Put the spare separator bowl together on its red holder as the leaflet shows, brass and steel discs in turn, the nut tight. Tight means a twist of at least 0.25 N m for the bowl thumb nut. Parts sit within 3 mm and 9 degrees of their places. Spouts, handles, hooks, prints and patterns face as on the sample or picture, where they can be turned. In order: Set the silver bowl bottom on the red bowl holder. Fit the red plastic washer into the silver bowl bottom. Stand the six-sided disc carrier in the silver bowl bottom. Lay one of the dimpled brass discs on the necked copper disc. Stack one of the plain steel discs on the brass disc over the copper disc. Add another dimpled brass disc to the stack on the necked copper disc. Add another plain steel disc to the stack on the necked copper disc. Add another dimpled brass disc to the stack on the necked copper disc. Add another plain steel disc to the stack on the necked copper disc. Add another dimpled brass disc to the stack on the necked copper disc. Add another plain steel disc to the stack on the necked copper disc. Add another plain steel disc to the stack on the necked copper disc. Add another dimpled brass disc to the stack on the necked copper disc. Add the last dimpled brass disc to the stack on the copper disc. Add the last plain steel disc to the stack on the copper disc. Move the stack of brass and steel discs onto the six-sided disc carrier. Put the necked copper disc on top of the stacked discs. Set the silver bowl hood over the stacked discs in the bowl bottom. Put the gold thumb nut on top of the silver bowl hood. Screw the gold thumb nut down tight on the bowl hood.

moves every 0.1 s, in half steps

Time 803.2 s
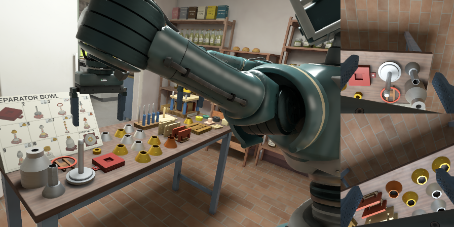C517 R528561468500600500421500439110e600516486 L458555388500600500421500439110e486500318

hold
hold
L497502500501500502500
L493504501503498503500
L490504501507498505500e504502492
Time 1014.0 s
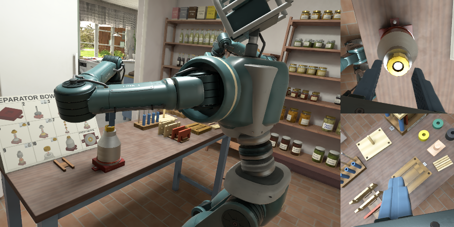C517 R555532557481582554594500534000e634511546 L451574445499600500453499588046e450537372

L501420452e507462465
L502426446e511454454
L501438452e512460458
L502458465
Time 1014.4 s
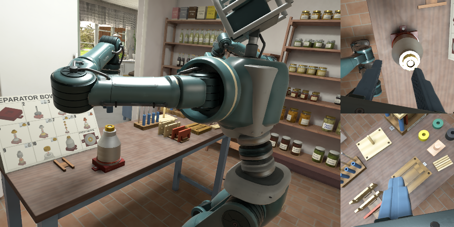C517 R555532557481582554594500534000e634511546 L451559435499600500453499588046e452529364

L500474479
L499488490
hold
hold
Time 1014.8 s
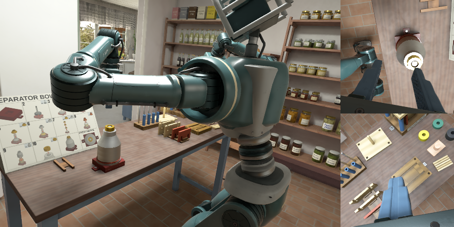C517 R555532557481582554594500534000e634511546 L451555432499600500453499588046e453527362

hold
hold
hold
hold
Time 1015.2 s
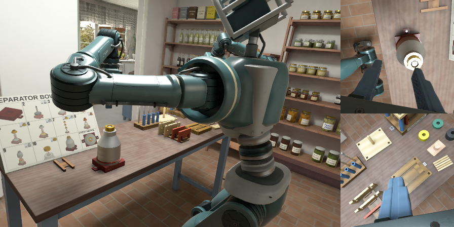C517 R555532557481582554594500534000e634511546 L451556432499600500453499588046e453527362

hold
hold
hold
hold
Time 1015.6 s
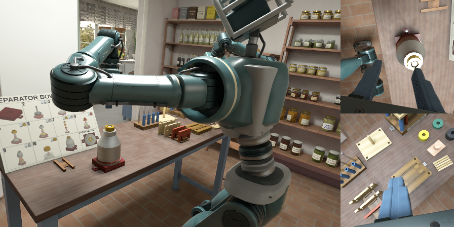C517 R555532557481582554594500534000e634511546 L451556432499600500453499588046e453527362

done
